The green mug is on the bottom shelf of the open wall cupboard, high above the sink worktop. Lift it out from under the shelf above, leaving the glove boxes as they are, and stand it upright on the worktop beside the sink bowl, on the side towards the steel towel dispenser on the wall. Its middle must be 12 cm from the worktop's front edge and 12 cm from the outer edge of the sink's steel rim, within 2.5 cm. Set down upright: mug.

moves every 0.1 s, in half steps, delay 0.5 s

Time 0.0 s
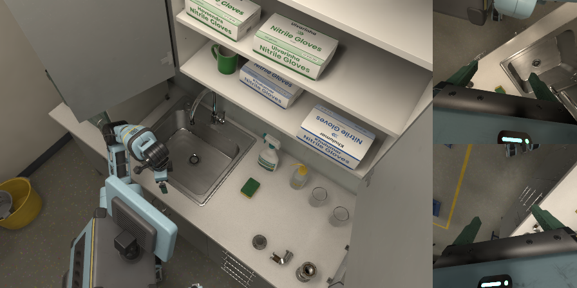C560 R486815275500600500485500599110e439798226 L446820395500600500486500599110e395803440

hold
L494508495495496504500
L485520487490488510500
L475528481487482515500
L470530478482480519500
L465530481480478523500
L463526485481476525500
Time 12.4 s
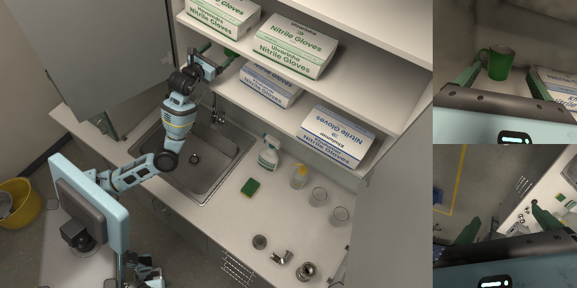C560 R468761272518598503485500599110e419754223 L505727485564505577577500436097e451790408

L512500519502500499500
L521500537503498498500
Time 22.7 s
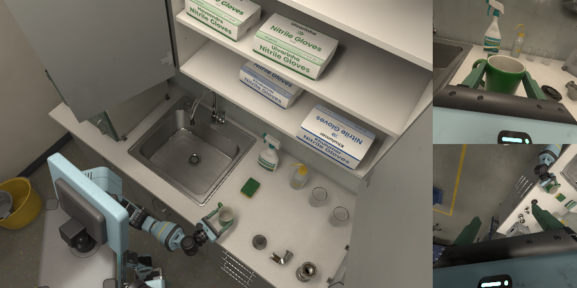C560 R468761272518598502485500599110e419754223 L512890382575502567567500425077e404903381

L500512500
L500500500
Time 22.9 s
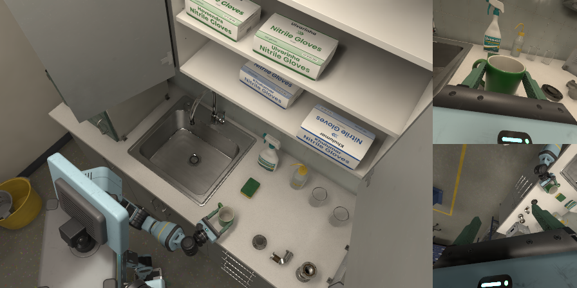C560 R468761272518598502485500599110e419754223 L512891382575502567567500425077e404904381

hold
hold
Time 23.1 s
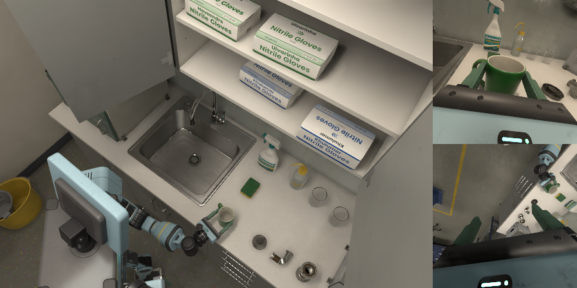C560 R468761272518598502485500599110e419754223 L512892382575501567567500425077e404904381

hold
hold
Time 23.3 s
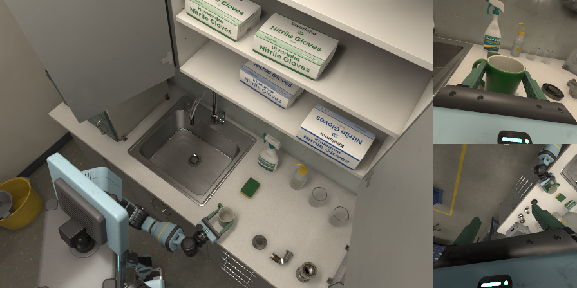C560 R468761272518598503485500599110e419753223 L512892381575500567567501425077e404903381

hold
L498500501498500501533
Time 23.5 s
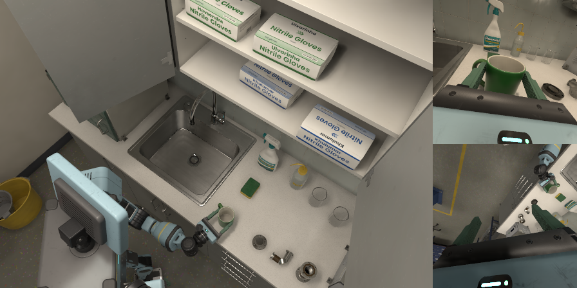C560 R468761272517598502485500599110e419754223 L512892382575501566566501425077e404904381

hold
hold
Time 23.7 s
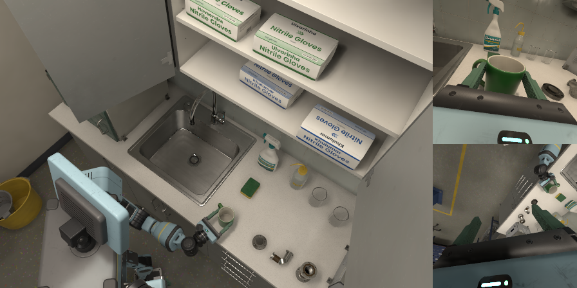C560 R468761272518598502485500599110e419754223 L512892382575501566566500425077e404904381

hold
hold
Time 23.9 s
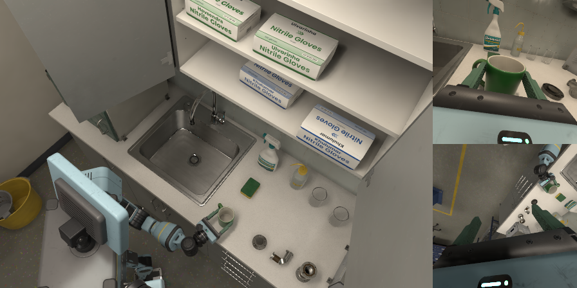C560 R468761272518598502485500599110e419754223 L512892382575501566566500425077e404904381

hold
L495500494
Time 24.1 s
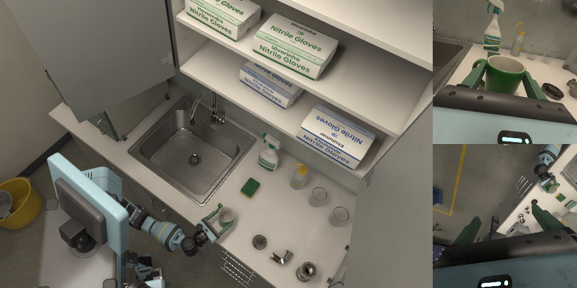C560 R468761272518598502485500599110e419754223 L511892382575502566566500425092e404904381

L483498485
L470492475
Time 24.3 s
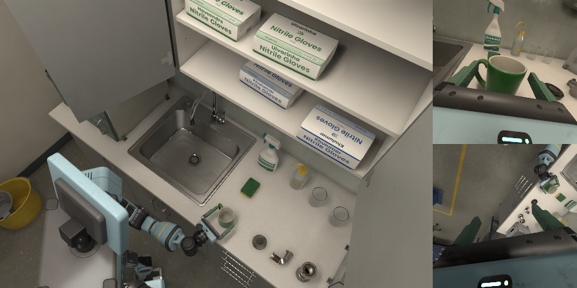C560 R468761272518598502485500599110e419754223 L511892382575502566566500425110e404904381

L461482467e480506490
L453462463e487504500
L449434467e496500505
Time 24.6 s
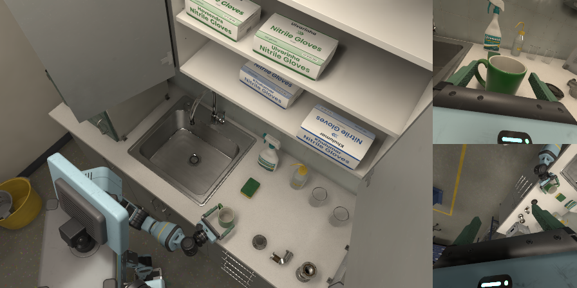C560 R468761272518598502485500599110e419754223 L511892382575502566567500425110e403904381

L452424474e504498505
L461432482e505498496
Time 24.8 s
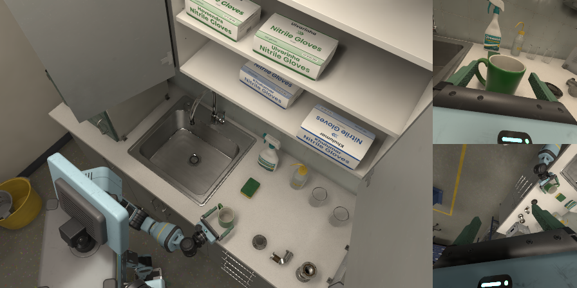C560 R468761272518598502485500599110e419754223 L509892380575502566566500425110e401904380

L477454490
L492476496
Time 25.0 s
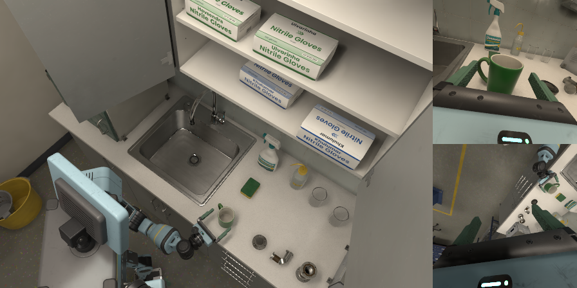C560 R468761272518598502485500599110e419754223 L505889376575502566566500425110e400905379

hold
hold
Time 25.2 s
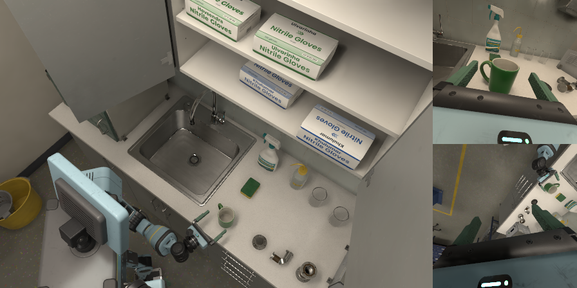C560 R468760272518598503485500599110e419753223 L499881372575502566566500425110e400905380

L500500500
hold
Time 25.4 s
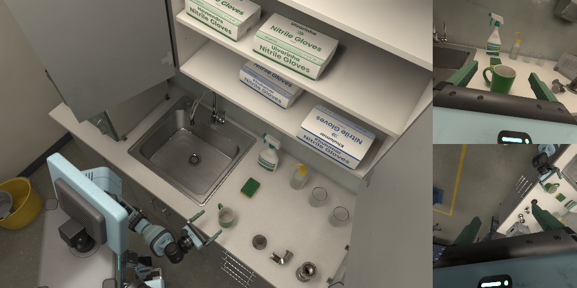C560 R468761272518598502485500599110e419753223 L495875370575502566566500425110e400905379

hold
hold
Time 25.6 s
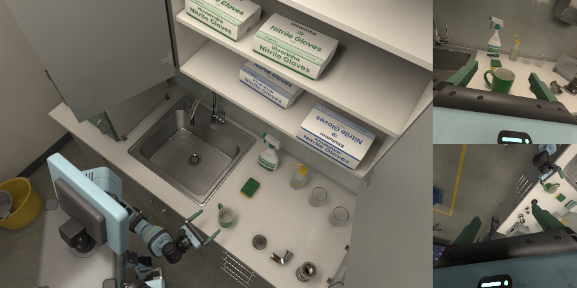C560 R468761272518598502485500599110e419753223 L495873370575502566566500425110e400904379

hold
hold
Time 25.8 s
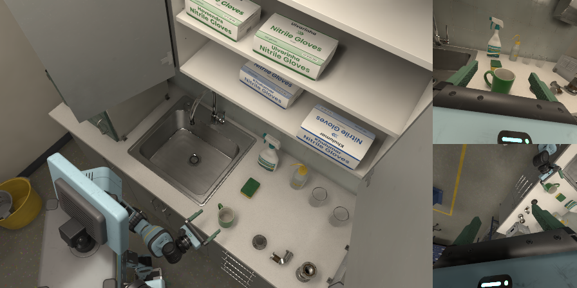C560 R468761272518598502485500599110e419753223 L495873370575502566566500425110e400904379

hold
hold
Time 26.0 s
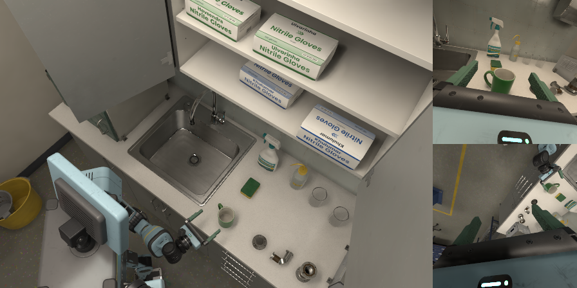C560 R468761272518598502485500599110e419753223 L495873370575502566566500425110e400904379

hold
hold
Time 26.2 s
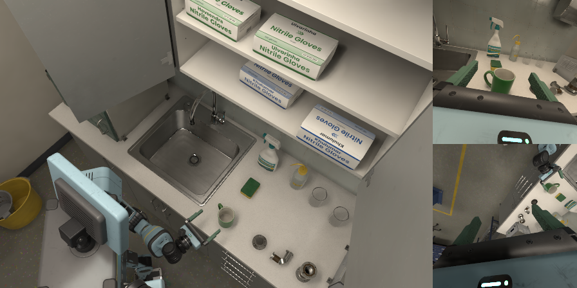C560 R468761272518598502485500599110e419753223 L495873370575502566566500425110e400904379

hold
hold
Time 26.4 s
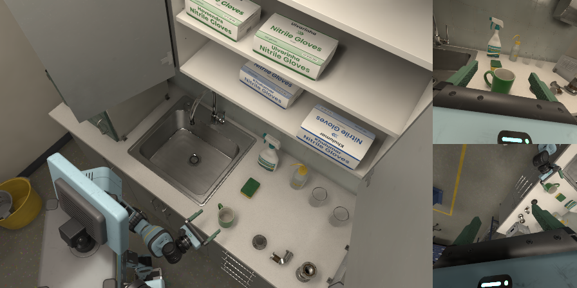C560 R468761272518598502485500599110e419753223 L495873370575502566566500425110e400904379

done
